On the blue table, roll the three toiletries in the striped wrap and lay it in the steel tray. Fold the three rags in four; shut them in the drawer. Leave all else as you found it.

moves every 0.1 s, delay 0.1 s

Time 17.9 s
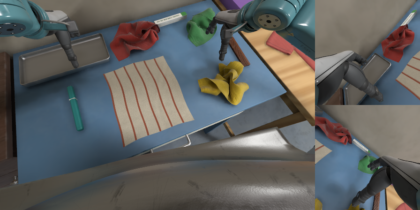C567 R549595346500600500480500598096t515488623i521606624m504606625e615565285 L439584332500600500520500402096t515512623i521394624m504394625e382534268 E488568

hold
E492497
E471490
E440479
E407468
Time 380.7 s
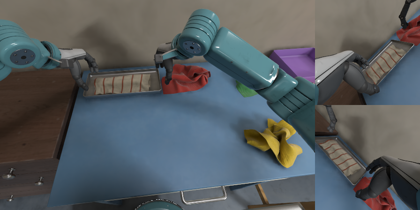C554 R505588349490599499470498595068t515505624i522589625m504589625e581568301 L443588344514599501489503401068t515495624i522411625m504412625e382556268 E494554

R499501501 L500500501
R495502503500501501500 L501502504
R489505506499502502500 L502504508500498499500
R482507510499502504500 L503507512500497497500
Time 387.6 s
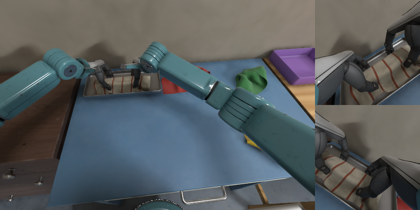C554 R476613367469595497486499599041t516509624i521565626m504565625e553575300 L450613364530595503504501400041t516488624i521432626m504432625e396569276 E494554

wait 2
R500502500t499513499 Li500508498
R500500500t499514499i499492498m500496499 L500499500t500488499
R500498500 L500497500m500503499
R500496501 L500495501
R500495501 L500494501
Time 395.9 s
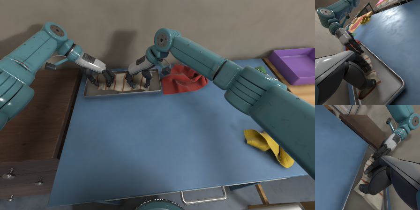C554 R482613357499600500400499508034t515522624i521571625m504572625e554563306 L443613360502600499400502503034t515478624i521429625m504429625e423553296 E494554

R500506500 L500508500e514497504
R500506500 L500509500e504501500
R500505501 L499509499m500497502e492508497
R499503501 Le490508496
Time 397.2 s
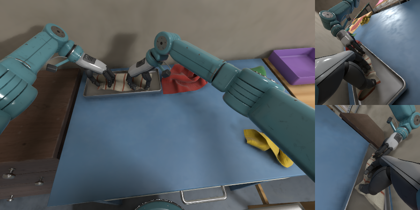C554 R482615358499600500400499508031t515523624i521570625m504569626e553565306 L444613360503600501400503503030t515476624i521430625m504432624e425553297 E494554

R497504500t500504500i500495500m500494500 L499504499t500496500i500504500m500503501
R498504500i500495500m500494500 L500504499i500504500
R499503500t500504500i500495500m500494500 L500504499t500496500i500504500m500503501
R499503501t500504500i500495500m500494500 L500504499t500496500i500504500m500503501
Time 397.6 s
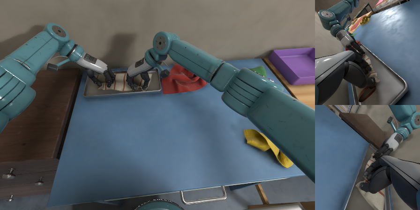C554 R481615357499600500400499508020t515528624i521563625m504562626e553564306 L444613360502600500400502503020t515471624i521435625m504436624e423553296 E494554

R499504501t500504500i500495500m500494499 L500504499i500504500m500503501
R499504501t500504500i500495500m500494499 L500504499t500496500i500504500m500503501
R499504500t500504500i500495500m500494500 L500504499t500496500i500504500m500503501
Rt500504500i500495500m500495500 L500504500t500496500i500504500m500503501
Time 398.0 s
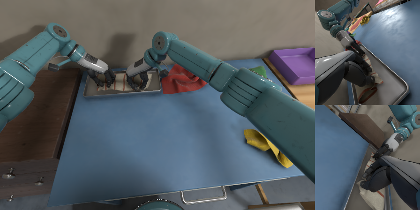C554 R480615358499600500400499508009t515532624i521557626m504556625e552564306 L445613360502600500400502503012t515467624i521440625m504440624e422554296 E494554

R499504500t500504500i500494500m500495500 L500504500t500496500i500505500m500503501
R499504500t500504500i500494499m500494500 Lt500496500i500505500m500498501
Rt500505500i500494498 Lt500496500i500505500
Rt500505500 Lt500496500i500505500
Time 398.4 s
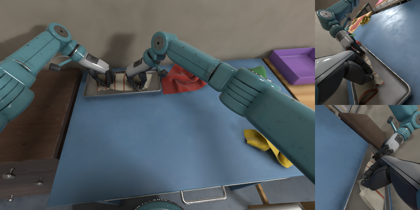C554 R479615357499600500400499508000t515536624i521551626m504549626e551564306 L446613360502600500400502503002t515462624i521445625m504443624e422554296 E494554

Rt500503499i500498500m500498499 L499503499t500496500i500505499
R501504501t501509497i499495498m500496498 Lt500495500i500506498
Rt501514495i499491497m501494497 L499504500t500494499
Rt501515495i499490496 Lt500494499
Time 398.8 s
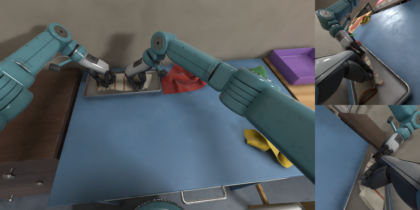C554 R479615357499600500400499508000t515537625i521549625m504548626e551564305 L446613360502600500400502503000t515460625i521449626m504442624e422554295 E494554

Lt500496498i499502499m500499501
Lt501491497i499506498m500500501
Lt502487495i498509497m500502500
Lt502486495i499510496
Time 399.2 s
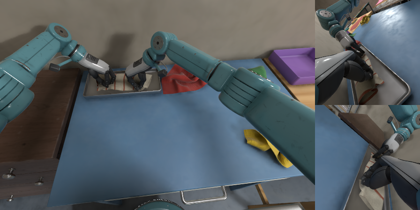C554 R479615358499600500400499508000t515538624i521546624m505548626e551564305 L446613360502600500400502503000t515457624i521448626m504443624e422554296 E494554

L497502499500499501500t502492496i499507497m500499500
L496499499500498501500t502504499i500497499m500495501
L493497499499496501500t501515501i500487501m500491502
Rt501514495 L492495499499496500500t501516501i500488499m500492501
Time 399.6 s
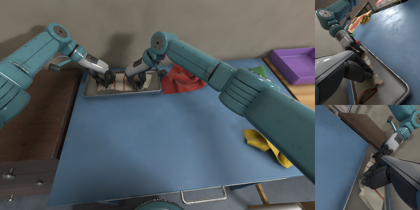C554 R479615357499600500400499508000t515538624i522546624m505548626e551564305 L445612360501600500400501502000t514457623i521448626m504441624e419555295 E494554

L489496499500496500500i500489500
L487498499500496500500
L487500499500495500500
L487500499500496500500
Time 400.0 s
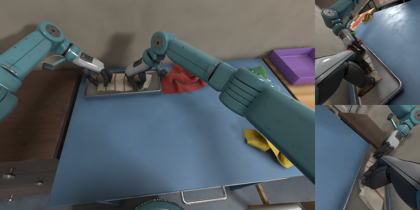C554 R479615357499600500400499508000t515538624i522546624m505548626e551564305 L441611359500600500400500496022t515472624i521435625m504434625e414555292 E494554

L488500499500497500500
L491500499500498500500
L495501500500498500500
L498501500
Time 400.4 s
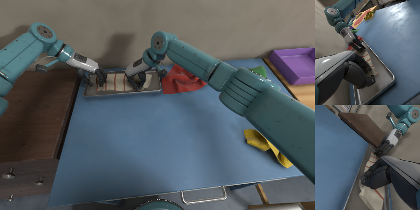C554 R479615357499600500400499508000t515538624i522546624m505548626e551564305 L436611359500600500400500491023t515472624i521434626m504434625e409556290 E494554

hold
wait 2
L500501500
L500502500
L500504500
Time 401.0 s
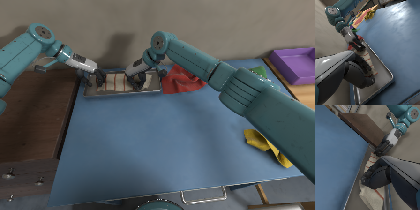C554 R479615357499600500400499508000t515538624i522546624m505548626e551564305 L435611358500600500400500490023t515472624i521434626m504434625e409556290 E494554

L501506499
L501506499
L500506499500500499500
L500505499
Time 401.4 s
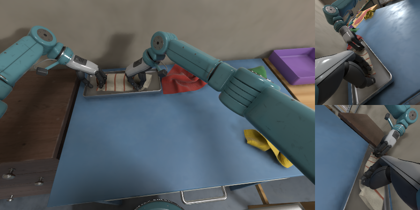C554 R479615357499600500400499508000t515538624i522546624m505548626e551564305 L436613358500600500400500490023t515472624i521434626m504434625e409557290 E494554

L500504499
hold
L500502500m500500501
hold
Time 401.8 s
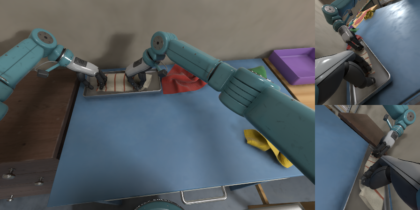C554 R479615358499600500400499508000t515538624i522546624m505548626e551564305 L436614358501600500400501490023t515472624i521434626m504434625e408558289 E494554

hold
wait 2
Lm500499500
hold
hold
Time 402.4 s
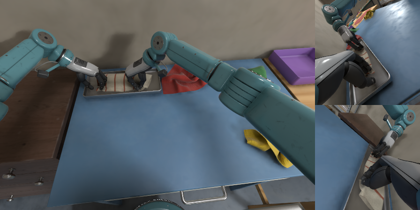C554 R479615358499600500400499508000t515538624i522546624m505548626e551564305 L436614358501600500400501490023t515472624i521434626m504434625e409558289 E494554

L500501501t500496500i500504500m500504500
L501501501t500495500i500505500m500505500
Li500506500m500505500
L502501500t500496500i500506500m500505500
Lt500496500i500506500m500505500
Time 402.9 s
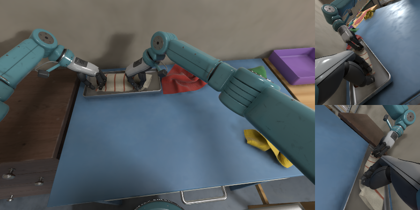C554 R479615357499600500400499508000t515538624i522546624m505548626e551564305 L436614358501600500400501490014t515468624i521439626m504438626e409558289 E494554

L501501501t500496500i500506500m500506500
L501501501t500496500i500506500m500506500
Lt500496500i500507499m500506499
L501501500t500496500i500507499m500506499
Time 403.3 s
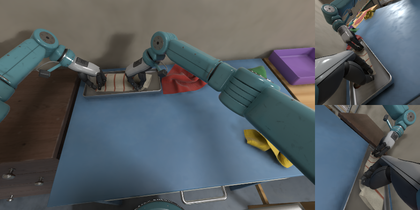C554 R479615357499600500400499508000t515538624i522546624m505548626e551564305 L437614358501600500400502490003t515463624i521446626m504444626e409558290 E494554

Lt500496500i500506498m500506499
L500502500t500495500m500506500
Lt500493500m500506500
Lt500492499m500501499
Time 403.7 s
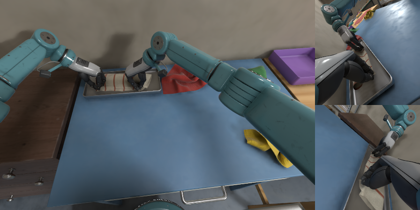C554 R479615358499600500400499508000t515538624i522546624m505548626e551564305 L438614358502600500400502491000t515461625i522451625m504449626e409559290 E494554

Lt501492499i499501500m500503499
Lt501491497i499503499m500505498
L499502501t502487495i499506498m501508497
Lt502482494i499511496m501509496
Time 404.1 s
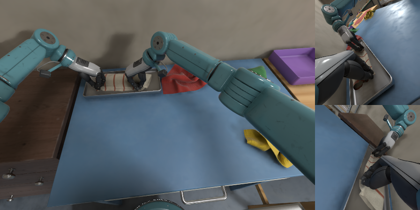C554 R479615358499600500400499508000t515538624i522546624m505548626e551564306 L437614358502600500400502490000t514458626i521450625m504449627e409559290 E494554

hold
hold
hold
R502502500 L499501500i497510496
R502500500t501516495i498493497m500493497 L499499500t503482493i497511495m501510495
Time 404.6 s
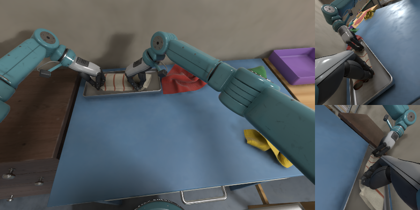C554 R479615358499600500400499508000t515538624i522546624m505548626e551564305 L437614358502600500400502490000t514456625i523452625m504449627e409558290 E494554

R501498501500501500500t501516494 L499497500499498500500
R501495502500502500500i499492496m500493496 L500494501500497500500
R500491503501503500500t502516494i499491496 L501491502501496500500
R500487503502505501500i499491496 L500488502503494500500t503483494
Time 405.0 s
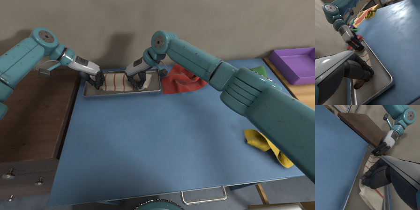C554 R480614357499600500400499509000t515539624i521547624m503548626e552564305 L437613358501600500401501488000t514454625i523451625m504450627e408558289 E494554

R500484503504506501500 L500486503504491500500i496512495
R500483504505507501500 L500485503504490500500
R500483505504507501500 L501485504505490499500
R500483505504507501500 L500485505505490499500
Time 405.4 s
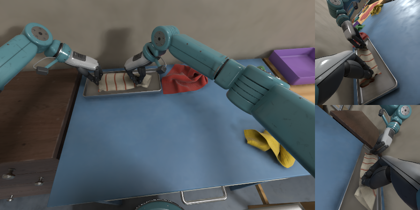C554 R480607359498600506402497518000t514539624i520547625m503548626e556563306 L437607359501600505403502477000t513453624i521450626m504453625e401558285 E494554

R500484507505507501500 L500485506505490499500t502503500i501500500m500496500
R500485508506507502500 L500485507506490499500
R499486510506507502500 L500486509506490499500t502503500
R499486511506508502500 L499487510506490499500t501502500
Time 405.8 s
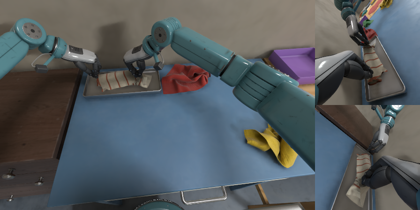C554 R480600362497599513404494527000t514539624i520547625m503548626e559561307 L437601362501599513407505463000t514455624i521449626m504451625e396557281 E494554

R499486512506508502500 L500487510506490499500t501501500
R499487512506507502500 L500487510507491499500m499498501
R499487512506507502500 L500487510507491499500t500501500e494495496
R499487513506508503500 L500487511507491498500t500501499e495495497
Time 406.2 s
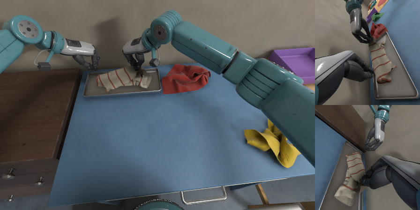C554 R479594368496598522408488537000t514539624i520547625m503548626e560560307 L437595367500598522414511451000t514456624i522449626m504451625e393557280 E494554

R500487513506509503500 L500487512507492498500i501500500
R500488514506508503500 L500488511506493498500
R500490512506507503500 L500490510505494499500t501498499
R500493508504505502500 L500493507504496499500
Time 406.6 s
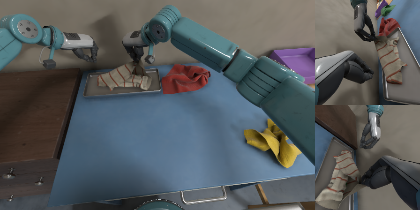C554 R479589374496595531414481547000t514539624i520547625m503547626e560559308 L437590372499595531421518442000t513457623i522450625m503449626e392555279 E494554

R500497504 L500497503503498500500i500499500m500501500
R499499501501501500500
R500500500 L500500500500500500500i500499500
hold
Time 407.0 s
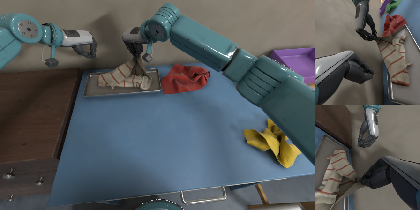C554 R479587376496594534416478550000t514539624i520547625m503547626e560558308 L437588374498594535423521440000t513457623i522451625m503450626e391555279 E494554

Lt501498499m501501499
hold
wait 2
L501502499500501500500t501503500i502491502m500495500
L502503497500502501500t501514501i501482502m500490500
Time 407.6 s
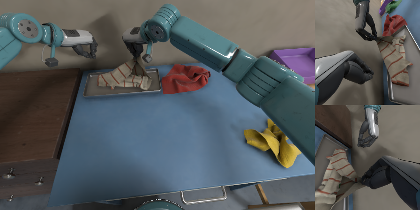C554 R479587376496594535416478550000t514539624i520547625m503547626e560559308 L437587374498594535423521440000t513458623i522452625m504450625e391555279 E494554

L503504496500502501500t501520500i502478502m499479502
L503504496501502501500t500517500i500482499m500485500
L503504496501503501500t500509500i499490499m500491500
L502504496500503501500t501503500i499497499
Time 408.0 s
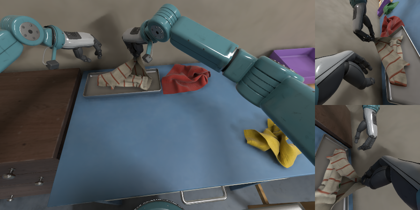C554 R479587376496594535416478550000t514539624i520547625m503547626e560559308 L438589372498594535421520442028t513475623i524432627m503432626e391556278 E494554

L502504496500503501500t501500501i499500500
L503504496
L503503496500502501500
L503503496500503501500i499501499
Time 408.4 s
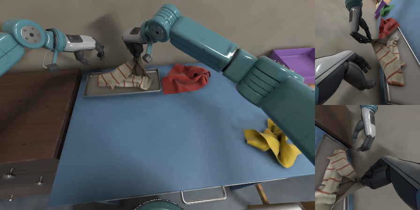C554 R479587376496594535416478550000t514539624i520547625m503547626e560559308 L439591371498593536419520445034t514478624i522429626m503430626e391557277 E494554

L503504496500503501500t501499500m501500500
L502504496500502501500
L502503497501502501500
L503503497501503501500
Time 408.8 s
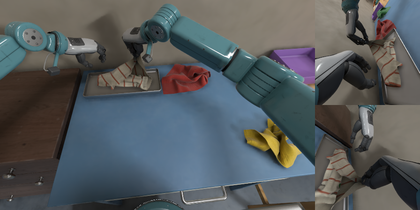C554 R479587376496594535416478550000t514539624i520547625m503547626e560559308 L441592369498593536416518448032t515477624i521430625m504430626e390557277 E494554

L503504496500503501500
L503504496500503501500
L503504496500502501500
L503504496500502501500
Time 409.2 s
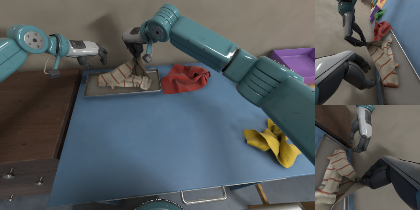C554 R479587376496594535416478550000t514539624i520547625m503547626e560559308 L442593368498593537414517452032t515477624i521430625m504430626e390558276 E494554

L503504496500503501500
L503503496500503501500
L503503496501502501500
L503504496501502501500
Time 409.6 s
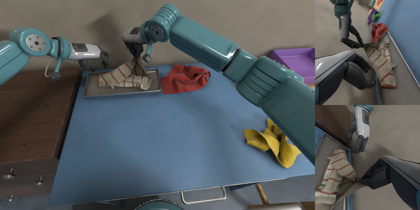C554 R479587376496594535416478550000t514539624i520547625m503547626e560559308 L443595366498593537412516455032t515477624i521430625m504430626e390559276 E494554

L503504497500503501500
L502503497500503501500
L503503497500503501500
L503504496500502501500
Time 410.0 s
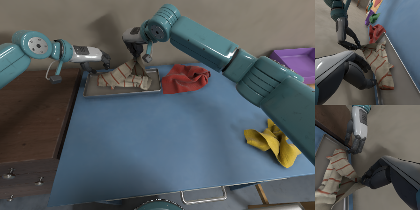C554 R479587376496594535416478550000t514539624i520547625m503547626e560559308 L444597364498593538410515459032t515477624i521430625m504430626e390559275 E494554

L503504496500502501500
L503504496501503501500
L503504497501503501500
L503504497500503501500
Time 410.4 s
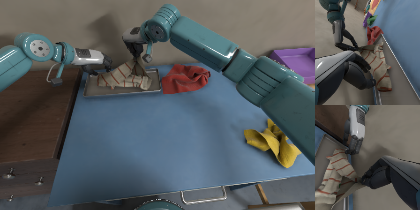C554 R479587376496594535416478550000t514539624i520547625m503547626e560559308 L445598363498592539408514462032t515477624i521430625m504430626e390560275 E494554

L503503497500503502500
L503503497501503502500
L503503497501503501500
L503504497500503501500
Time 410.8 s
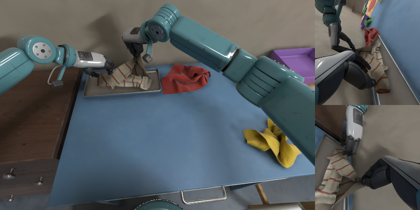C554 R479587376496594535416478550000t514539624i520547625m503547626e560559308 L447600362498592539407512466032t515477624i521430625m504430626e390561275 E494554

L503504497500503501500
L503504497501503501500
L503504496501503501500
L503505496500503502500
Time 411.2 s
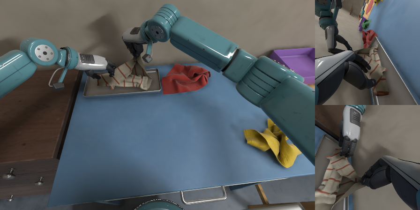C554 R479587376496594535416478550000t514539624i520547625m503547626e560559308 L448601360498592540405511471032t515477624i521430625m504430626e390561275 E494554

L503505497500503502500
L503504497500503501500
L503504497500503501500
L503504497501503501500
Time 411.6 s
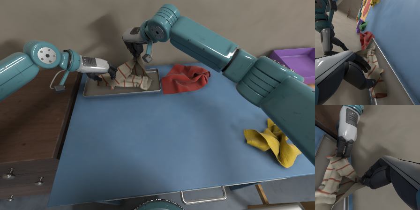C554 R479587376496594535416478550000t514539624i520547625m503547626e560559308 L449603359498591541404509475032t515477624i521430625m504430626e390562275 E494554

L504504497501503501500
L503504497501502501500
L503504497500502501500
L502504497500502502500
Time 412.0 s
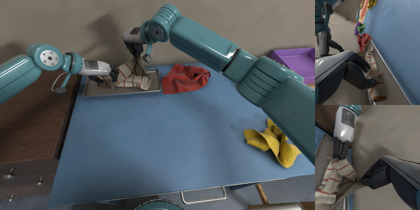C554 R479587376496594535416478550000t514539624i520547625m503547626e560559308 L451605358498591542403508479032t515477624i521430625m504430626e390563274 E494554

L502505498500503501500
L502505498501502501500
L502505498501502501500
L502505498
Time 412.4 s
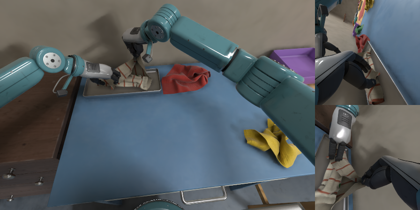C554 R479587376496594535416478550000t514539624i520547625m503547626e560559308 L452607357498591542402506482032t515477624i521430625m504430626e391564274 E494554

L501506499
L500506500
L500506500
L500505500e500498501
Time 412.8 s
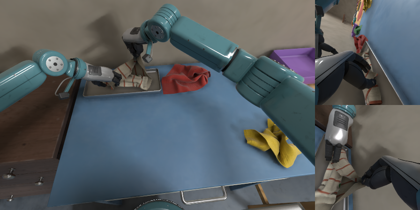C554 R479587376496594535416478550000t514539624i520547625m503547626e560559308 L452609356498590543402506483032t515477624i521430625m504430626e391565274 E494554

L500505500
L500505501
L500507500
L500506500
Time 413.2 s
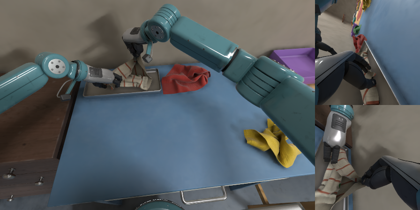C554 R479587376496594535416478550000t514539624i520547625m503547626e560559308 L452612356498590543402506483032t515477624i521430625m504430626e391565274 E494554

L500505500
L500505501
L500505501
hold
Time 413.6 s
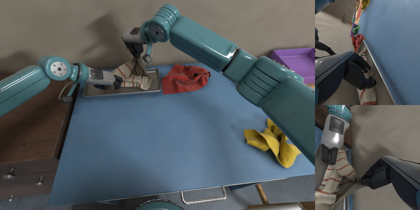C554 R479587376496594535416478550000t514539624i520547625m503547626e560559308 L452614356498590543402506483032t515477624i521430625m504430626e392566274 E494554

Lm500499500
hold
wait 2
Lt501496500i500504500m500505500
Lt501495500
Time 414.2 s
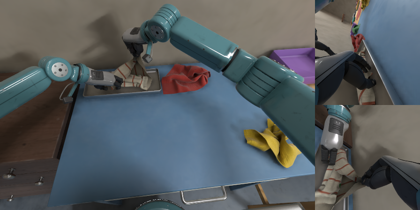C554 R479587376496594535416478550000t514539624i520547625m503547626e560559308 L452615357498590543402506483032t515477624i521430625m504430625e392566274 E494554

Li500504500m500505500
Lt500496500i500505500m500505500
Lt500496500m500505500
Lt500496500i500505500m500505500
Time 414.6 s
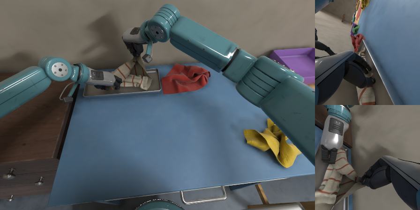C554 R479587376496594535416478550000t514539624i520547625m503547626e560559308 L452614357498590543402506483021t515472624i521435625m504437626e392566274 E494554

Lt500496500i500505500m500506500
Lt500496500i500505500m500506500
Lt500496500i500506500m500506500
Lt500496500i500506500m500506500
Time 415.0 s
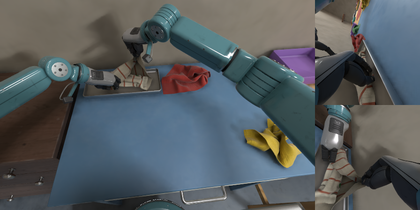C554 R479587376496594535416478550000t514539624i520547625m503547626e560559308 L452614357498590543402506483010t515467624i521440626m504444626e392566274 E494554

Lt500496500i500507500m500506500
Lt500496500i500507499m500506499
Lt500495500i500508499m500505499
Lt500495500i500507499
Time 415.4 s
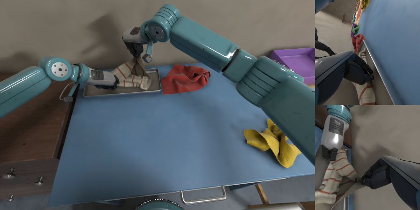C554 R479587376496594535416478550000t514539624i520547625m503547626e560559308 L452614357498590543402506483000t516462624i521447626m504451625e392566274 E494554

Lt499495500
Lt500494500
Lt500493499i500503499
hold
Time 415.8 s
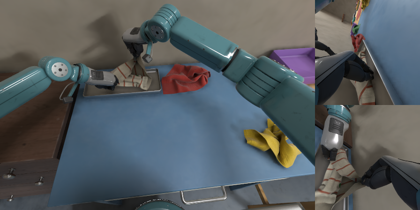C554 R479587376496594535416478550000t514539624i520547625m503547626e560559308 L452614357498590543402506483000t515460626i521451625m504453625e392566274 E494554

Lt501490496i499506498m500503499
Lt501486495i499509497m500504498
Lt502484494i499511496m500505498
hold
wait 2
